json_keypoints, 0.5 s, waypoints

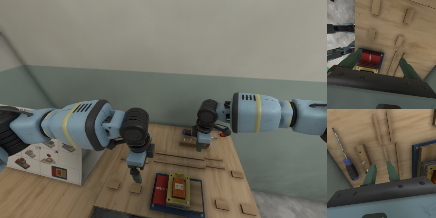R 510 -167 87, -1 -1 -100, -99 16 1, 30. L 400 75 133, 1 0 -100, 99 -15 1, 106. Head 0 38. Camera 181 0 565, 79 0 -62, 0 -100 0
{"right": {"points": [510.5, -166.0, 206.6, 534.2, -171.1, 86.5, 484.9, -163.0, 86.8]}, "left": {"points": [399.6, 74.5, 252.8, 462.7, 65.3, 133.1, 337.9, 84.8, 132.4]}, "head": [0.000, 0.665]}

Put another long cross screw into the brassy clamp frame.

{"right": {"points": [568.5, -187.9, 202.3, 592.1, -193.1, 82.1, 542.9, -184.6, 82.5]}, "left": {"points": [399.7, 74.6, 251.9, 462.6, 65.5, 132.1, 337.8, 84.9, 131.7]}}
